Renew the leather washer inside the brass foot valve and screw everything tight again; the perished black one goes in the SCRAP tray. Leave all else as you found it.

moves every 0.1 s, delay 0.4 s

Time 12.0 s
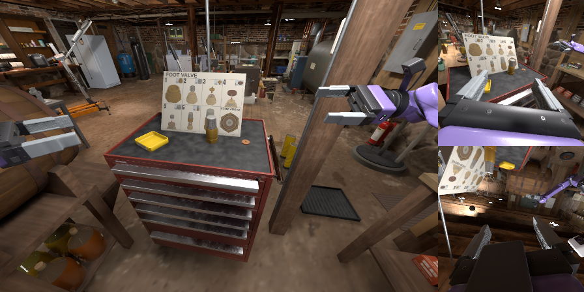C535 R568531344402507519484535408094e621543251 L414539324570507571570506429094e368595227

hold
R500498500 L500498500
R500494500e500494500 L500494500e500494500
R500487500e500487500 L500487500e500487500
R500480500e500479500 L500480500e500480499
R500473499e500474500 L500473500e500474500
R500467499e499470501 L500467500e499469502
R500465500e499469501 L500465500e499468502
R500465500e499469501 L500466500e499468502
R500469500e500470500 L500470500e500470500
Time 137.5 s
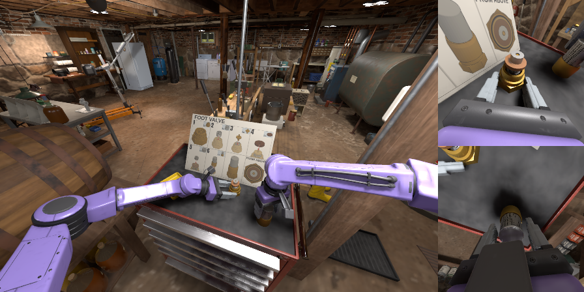C535 R543625323500600500596500528063e607544274 L516635356589541522524500403051e403587296

R500500500500500500490
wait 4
R500496500500497500500
R500491501500494500500
R498482503500486500500
R494474507500478500500
R487467516500467500500
R480462525500457500500e483501516
R472461537500448500500e473505525
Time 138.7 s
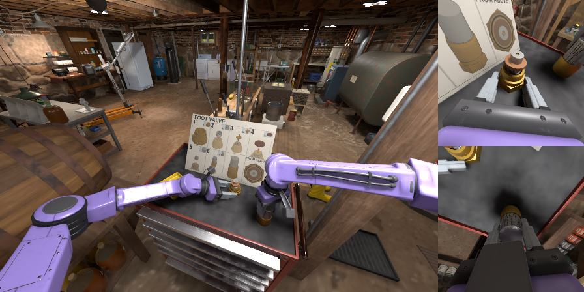C535 R543623323500600500594500533044e607544274 L516635355589541522524500403051e403587296

R466463545500442500500e464509532
R461467551500439500500e455512536
R458473553500438500500e449516537
R459482551500441500500
R463491547501447500500
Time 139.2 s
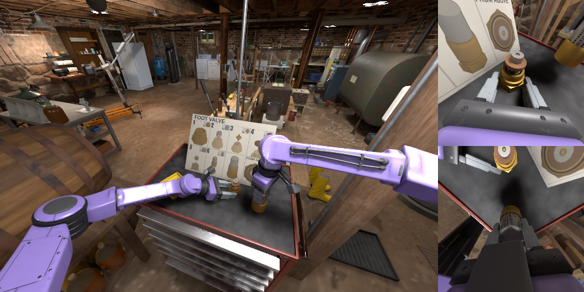C535 R537611331500600500568500574044e603543278 L516635356588541522524500403051e403587296

R471499537501459501500
R480503527501471501500
R489505515501484500500
R495504508501492500500
R499503503
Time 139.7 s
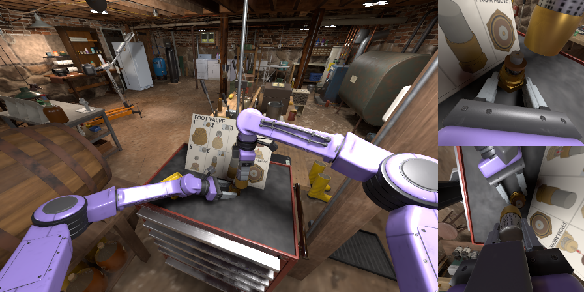C535 R522602350501600499496501600044e583549291 L516635355588541522524500403051e403587296

hold
hold
hold
hold
R500502500
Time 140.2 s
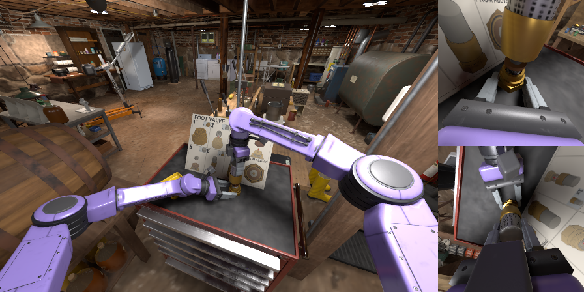C535 R518604356500600500476500597044e575553295 L516635355589541522524500403051e403587296

R500504500
R500509500
R501514500e504509502
R501518500
R501519500
R501517500
R501515499
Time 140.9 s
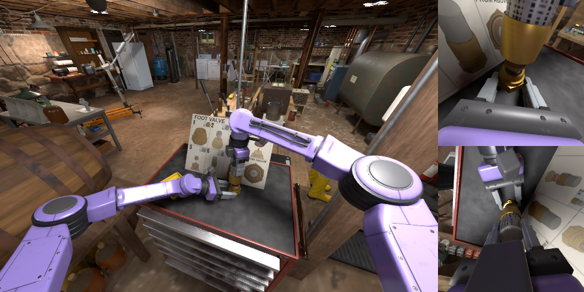C535 R518605356500600500476500597044e575554295 L516635355589541522524500403051e403587296

R501511499
R500508499
R500505500
hold
hold
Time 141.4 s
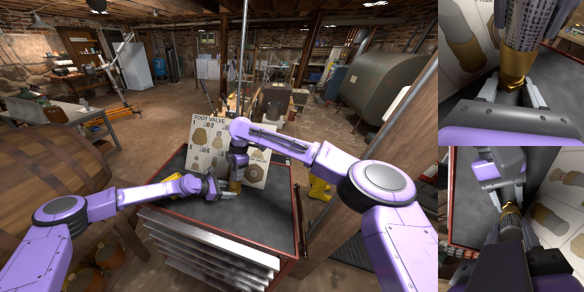C535 R518613356500600500476500597044e577558296 L516635355589541522524500403051e403587296

R500500500
hold
hold
R500501500
R500502500
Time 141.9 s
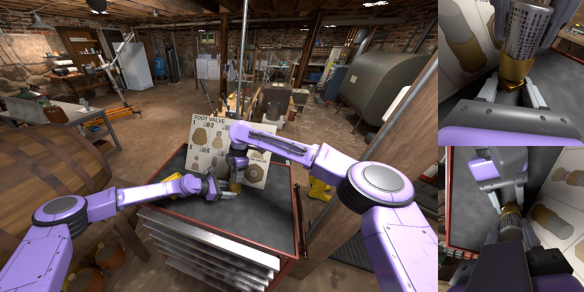C535 R518615356500600500476500597044e577558296 L516635356589541522524500403051e403587296

R500503500
R500503500
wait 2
R500501499500522500500e500497499
R500501499500545500500
R500501498500565500500
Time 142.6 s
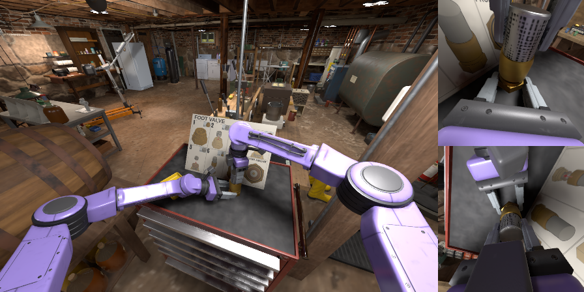C535 R518616356500600500476500597044e577559296 L516635356588541522524500403051e403587296

R500501498500572500500e495481495
R500501498500574500500
R500501498500575500500e492482495
R500501498500575500500
R500501498500575500500
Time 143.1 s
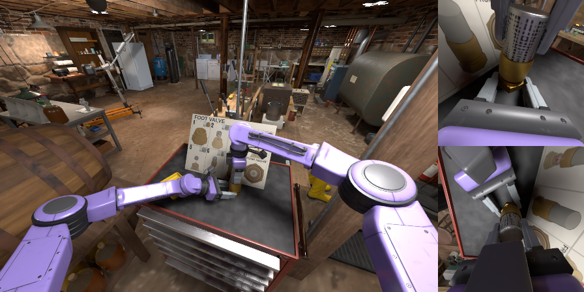C535 R518616356500600500520500598044e576554295 L516635356588541522524500403051e403587296

R500501499500575500500e488481494
R499501499500575500500
R499501499500576500500
R499501499500576500500e484483493
R499501499500575500500
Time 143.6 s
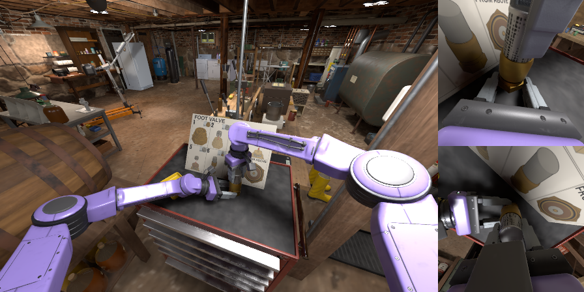C535 R518615355500600500590500544044e574548293 L516635356589541522524501403051e403587296

R499501499500575500500
R499501499500575500500e480485492
R499501499500572500500
R500501499500553500500
hold
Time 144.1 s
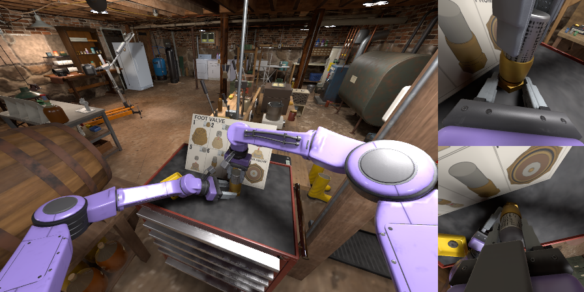C535 R518616355500600500579500439044e566540290 L516635355589541522524501403051e403587296

hold
hold
hold
hold
R500501499500500499514
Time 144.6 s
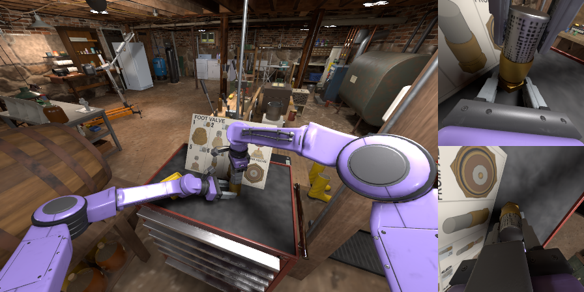C535 R517616356500600500516501401044e561536288 L516635355589541522524501403051e403587296

hold
hold
hold
R500500500500487500500
R501500501500466500500
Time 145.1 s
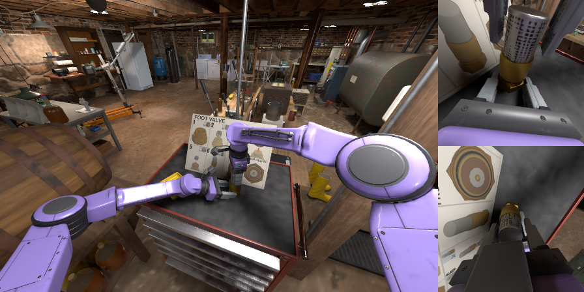C535 R517616355500600500514500401058e560536288 L516635356589541522524500403051e403587296

R502500501499445500500e518512507
R501499501499433500500
R501499501499427500500
R500499501500426500500e519518509
R500499500500426500500
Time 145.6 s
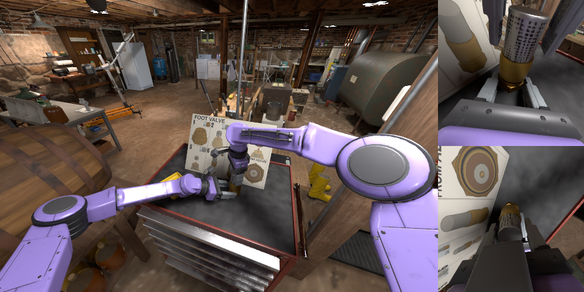C535 R517616355500600501531500405058e561536288 L516635355589541522524500403051e403587296

R500499500500426500500
R500499500500425500500e516519507
R500500500500425500500
R500500500500425500500e514522507
R500500500500426500500
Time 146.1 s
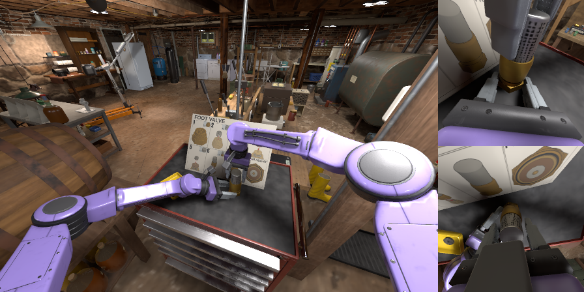C535 R518616356500600500596500472058e568543291 L516635355589541522524500403051e403587296

R500500500500426500500
R500500500500426500500e509521506
R500501500500425500500
R500500500500425500500
R500500500500425499500e506521504
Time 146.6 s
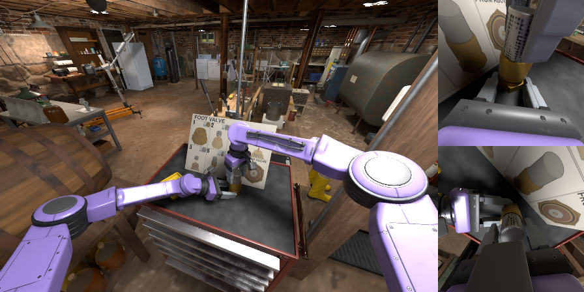C535 R518615356500600500568500574058e574551294 L516635355589541522524500403051e403587296

R500500500500426499500
R500500500500426500500
R500500500500426500500e503521504
R500500500500425500500
R500500500500425500500e501523504
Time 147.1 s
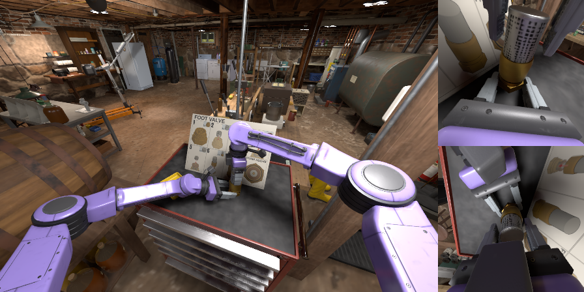C535 R518615356500600500474500596058e577559296 L516635355589541522524500403051e403587296

R500500500500425500500
R500501500500425500500
R500501500500426500500e501521501
R500501500500426500500
R500500500500437500460
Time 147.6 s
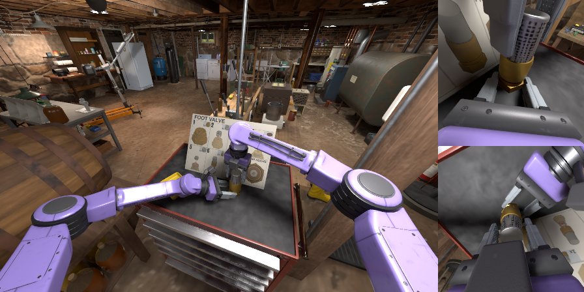C535 R518615356500600500408500539058e578565298 L516635355589541522524500403051e403587296

R500500500500459500460
R500500500500479500460
R500500500500493500490
R499500500500510500490e501501499
R499500500500533500490
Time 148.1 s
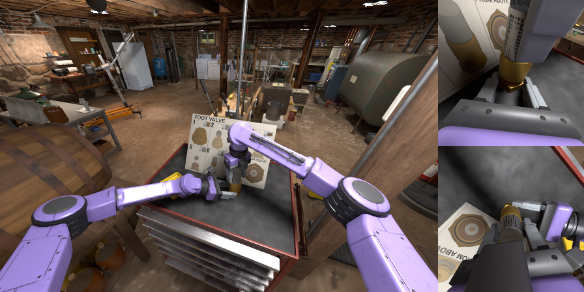C535 R518615356500600500418500443044e578573298 L516635355588541522524500403051e403587296

R499500500500555500500e502487498
R500500500500568500500
R500500500500573500500e501482498
R500500500500574500500
R500500500500575500500e501483497
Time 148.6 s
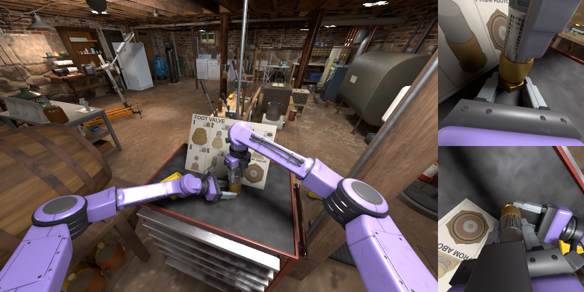C535 R518616356500600500408500460044e578573298 L516636356588541522524500403051e403587296

R500500500500575500500
R500500500500575500500
R500500500500575500500e497481497
R500500500500575500500
R501500500500575500500
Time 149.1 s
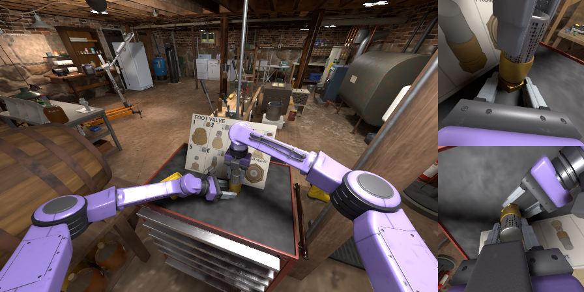C535 R518616356500600500416500555044e578565297 L516635356588541522524500403051e403587296

R501500499500574500500e495480496
R501500499500574500500
R501500499500574500500e494481495
R501500499500575500500
R500500499500575500500e490481495
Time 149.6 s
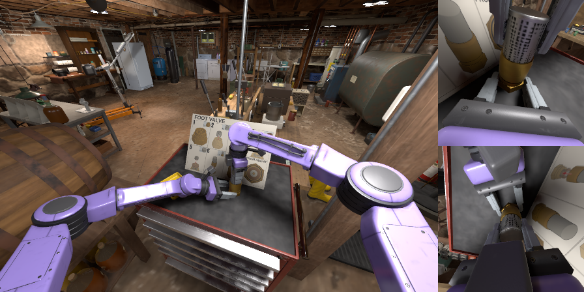C535 R518616356500600500492500600044e577559296 L516635355589541522524500403051e403587296

R500500499499575500500
R500500499499575500500e488482494
R500500499499575500500
R500500498500575500500e487482494
R500500498500574500500
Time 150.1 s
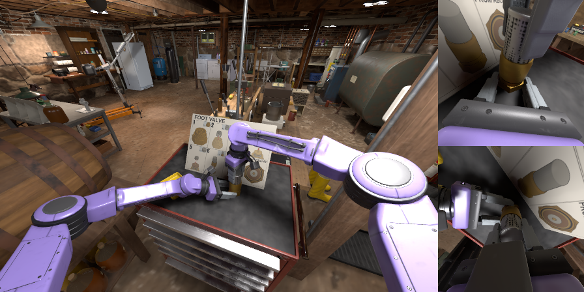C535 R518616356500600501585500552044e574549294 L516635355589541522524501403051e403587296

R500500498500574500500
R500500499499574500500e483483492
R499500499499575500500
R499500499500575500500e481486492
R499500499500563500500
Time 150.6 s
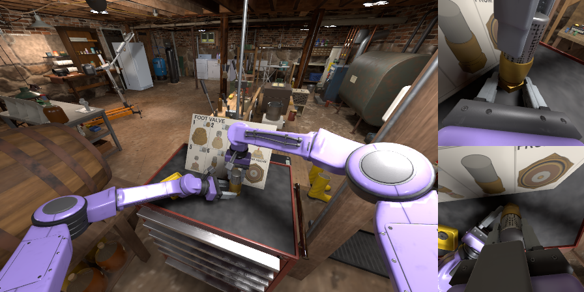C535 R518616356500600501590500456044e568542291 L516635355589541522524501403051e403587296

R499500499500541500500
R499500499500520500500
hold
hold
hold
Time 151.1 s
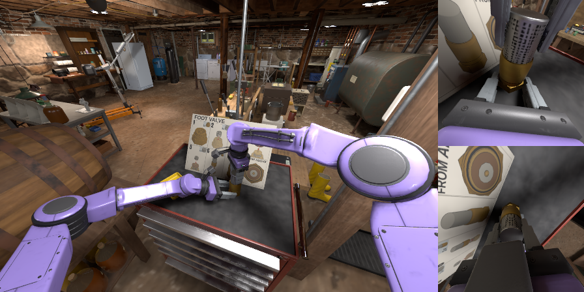C535 R518616356500600500525500403044e562537289 L516635356589541522524500403051e403587296

R499500499500500500514
hold
hold
hold
R501500500500496500500
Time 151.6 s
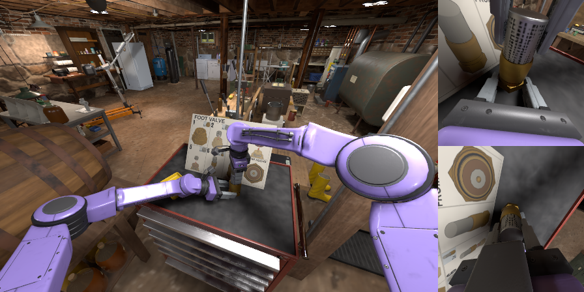C535 R518616356500600500514500401057e561536288 L516635355589541522524500403051e403587296

R501500500500477500500
R500500500499455500500
R500500500499437500500e518514508
R500500500500429500500
R501500501500427500500
R500500500500426500500e518518508
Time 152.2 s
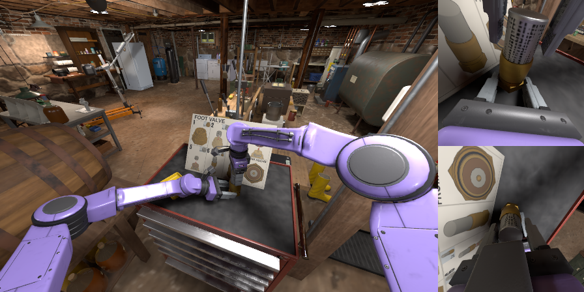C535 R518616356500600501524500403058e562537288 L516635355589541522524500403051e403587296

R500500500500426500500
R500500500500425500500
R500500500500425500500e515520507
R500500500500425500500
R500500500500426500500e513522507
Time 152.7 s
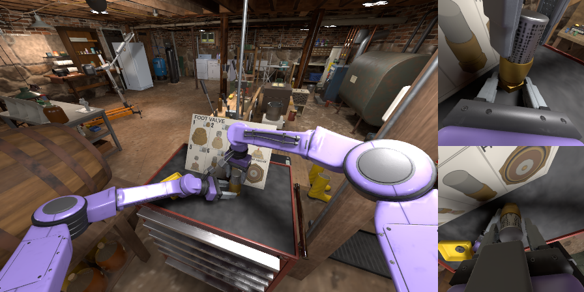C535 R518616356500600500593500463058e569543292 L516635355589541522524500403051e403587296

R500500500500426500500
R500500500500426499500e509521506
R500500500500425499500
R500500501500425500500
R500500500500425500500e507521504
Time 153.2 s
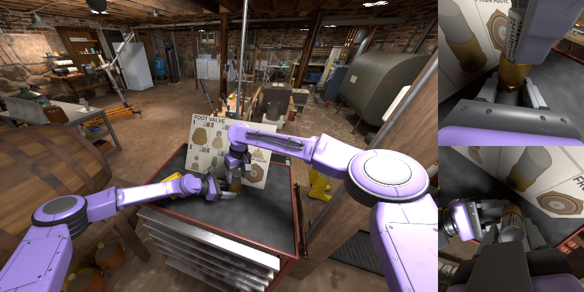C535 R518616356500600500586500550058e573549294 L516635355589541522524500403051e403587296

R500501500500425500500
R500501500500426500500e505523504
R501500500500426500500
R500500500500426500500e502521504
R500500500500425500500
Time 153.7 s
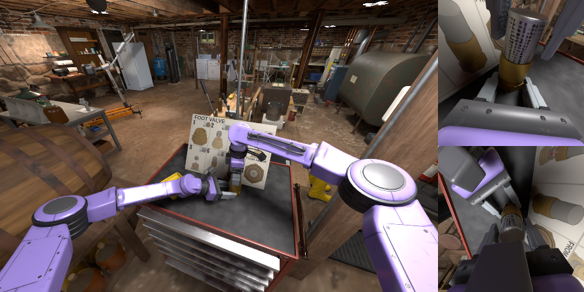C535 R518616356500600500504500600058e576557296 L516635355589541522524500403051e403587296

R500500500500425500500e501522503
R500500500500425500500
R500500500500426500500
R500500500500426500500e500520501
R500500500500429500500
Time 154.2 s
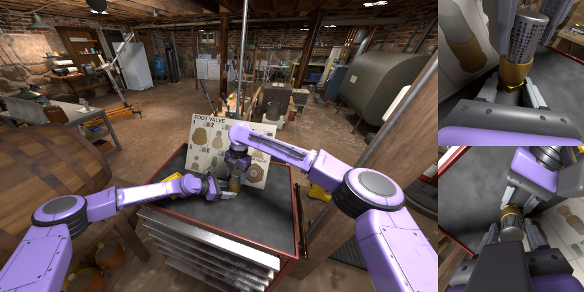C535 R518616356500600500418500557058e578565298 L516635355589541522524500403051e403587296

R500500500500447500500
hold
hold
R500500500500497500460
R500500500500499500460
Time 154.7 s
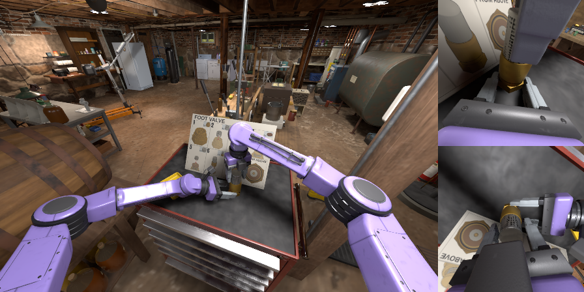C535 R518616356500600500412500453058e578574299 L516635356589541522524500403051e403587296

R500500500500500500460
R500500500500500500490
R500500500500504500490
R500500500500522500490e500498500
R500500500500544500500
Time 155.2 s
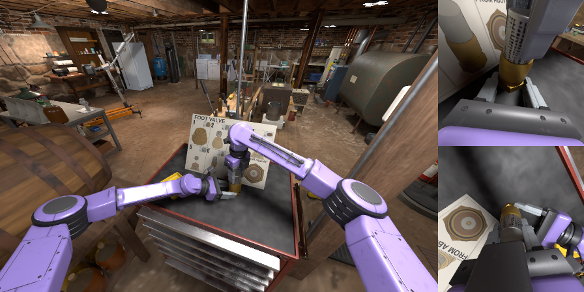C535 R518616356500600500421500438044e577575299 L516635356588541522524500403051e403587296

R499500500500562500500
R500500500501571500500e503482498
R500500500501574500500
R500500500500575500500
R500500500500575500500e499479497
R500500500500575500500
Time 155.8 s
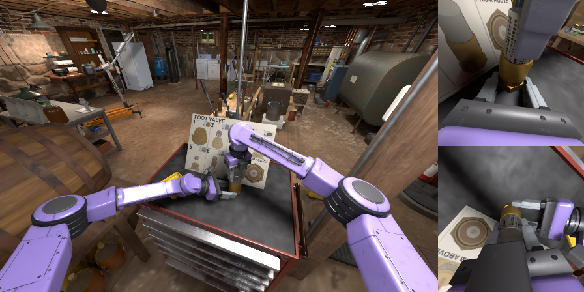C535 R518616356500600500405500469044e578572298 L516635356588541522524500403051e403587296

R500500500500575500500e497482497
R500500500500575500500
R500500500500575500500e496483497
R501500499500575500500
R501500499500574500500
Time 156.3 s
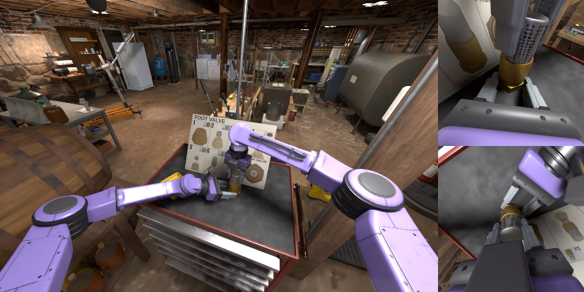C535 R518616356500600500422500563044e578564297 L516635356589541522524500403051e403587296

R501500499500574500500e494480495
R501501499500575500500
R500501499499575500500e491482495
R500501499499575500500
R500501499499575500500e489482495
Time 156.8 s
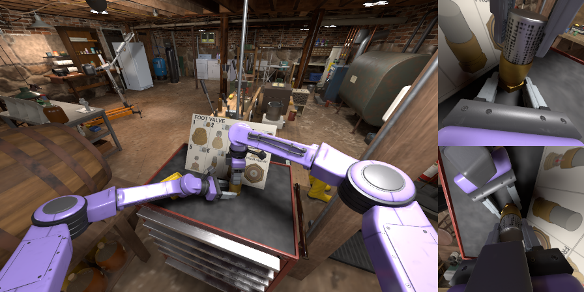C535 R518616356500600501522499598044e576555295 L516635355589541522524501403051e403587296

R500501499500575500500
R500500499500575500500
R500500499500574500500e487482493
R500500499500574500500
R500500499500574500500
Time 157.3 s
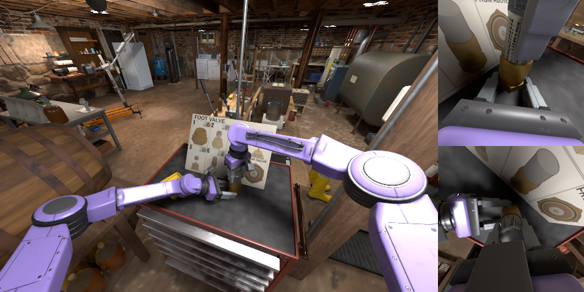C535 R518616356500600500594500534044e572548293 L516635355589541522524500403051e403587296

R500500499500575500500e483484492
R499500499500575500500
R499500499500571500500
R499500499500552500500
R499500499500530500500
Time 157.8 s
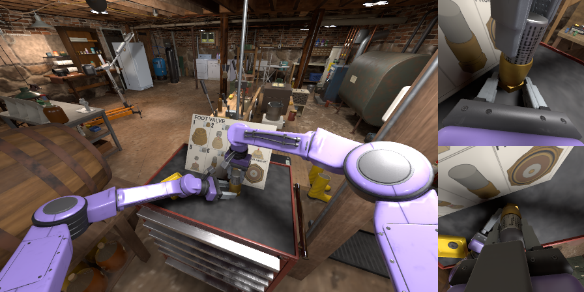C535 R518617356500600500585500447044e568542291 L516635355589541522524500403051e403587296

hold
R499500499500504500500
hold
hold
hold
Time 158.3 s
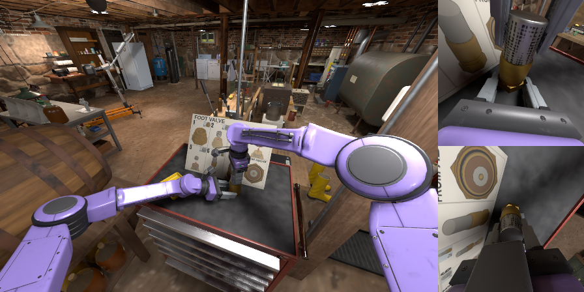C535 R518616356500600500516500401044e561537288 L516635355589541522524500403051e403587296

R500500499500499500514
hold
R500500500
hold
R500500500500488500500
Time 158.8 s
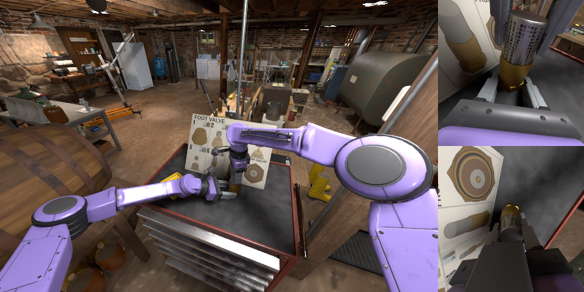C535 R518616356500600500514500401044e560536288 L516635355589541522524500403051e403587296

R500500500500466500500e512508505
R500500500499445500500
R500500500499431500500
R500500500500426500500e520517509
R500500500500424500500
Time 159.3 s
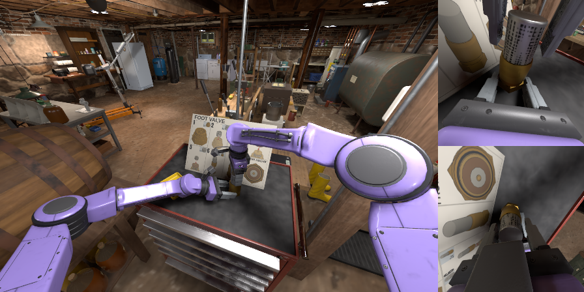C535 R518617356500600501519500402058e561536288 L516635355589541522524500403051e403587296

R500500500500424500500e519520509
R501500501500424500500
R500500500500424500500
R501500500500424500500e514520507
R500500500500424500500
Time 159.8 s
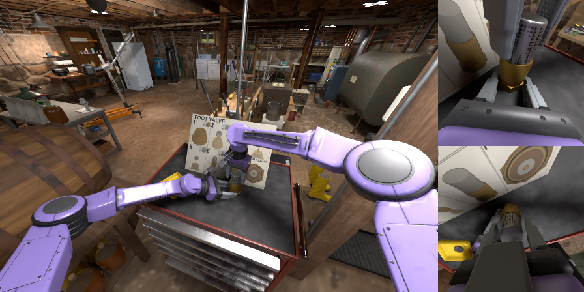C535 R518616356500600500590500455058e567542291 L516635355589541522524500403051e403587296

R500500500500424500500e512523507
R500500500500424500500
R500500500500423499500e508522506
R500500500500424499500
R500500500500424500500e506522505
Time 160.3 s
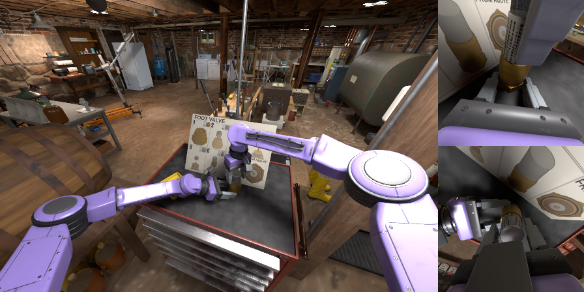C535 R518616356500600500579500562058e574551294 L516635355589541522524500403051e403587296

R500500500500424500500
R500501500500424500500e505521504
R500500500500424500500
R500500500500424500500e503522504
R500500500500423500500
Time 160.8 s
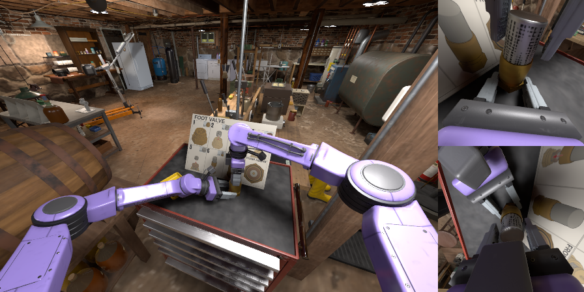C535 R518616356500600500487500599058e577559296 L516635355589541522524500403051e403587296

R500501500500423500500e503523502
R500501500500424500500
R500500500500424500500e501522501
R500500500500424500500
R500500500500424500500e498522502
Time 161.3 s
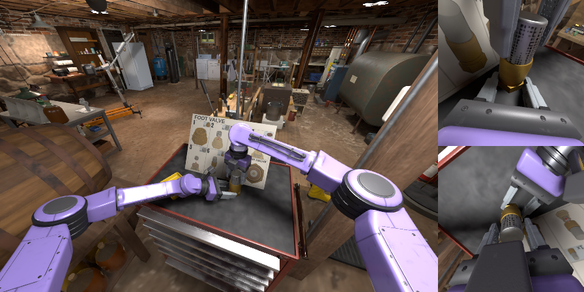C535 R518617356500600500408500540058e578567298 L516635355589541522524500403051e403587296

R500500500500424500500
R500500500500424500500e495521502
R500501500500436500500
R500500500500458500500
R500500501500479500500
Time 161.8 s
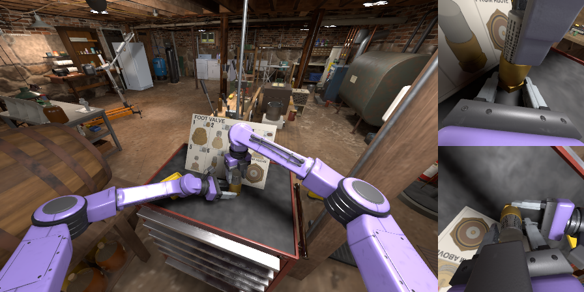C535 R518617356500600500418500443058e578575299 L516636355589541522524500403051e403587296

hold
R500500500500498500460
R500500500500500500460
R501500500500500500460
R500500499500500500490
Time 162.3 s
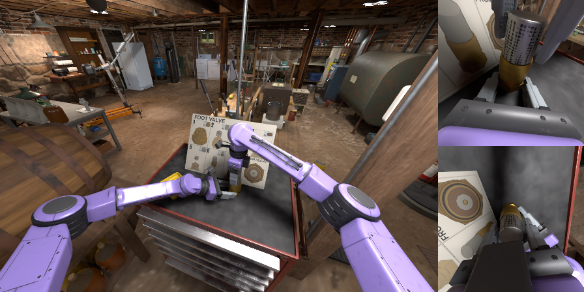C535 R518616356500600500463500407058e577579299 L516635356589541522524500403051e403587296

R500500499500512500490
R500500499500533500490e502493500
R500500499500553500500
R500500499500566500500
R500500499500571500500e503482499
R500500499500573500500
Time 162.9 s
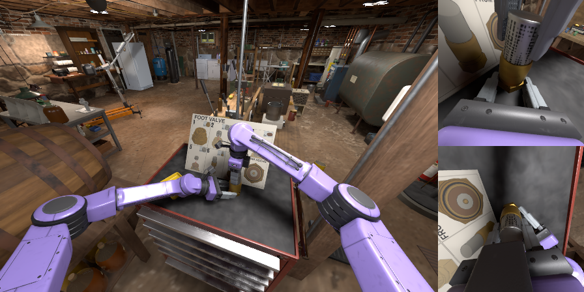C535 R518616356500600500462500408044e577579299 L516635355589541522524500403051e403587296

R500500499500573500500
R500501499500574500500e500481499
R500501499500574500500
R500501499500574500500e500484498
R500501499500573500500
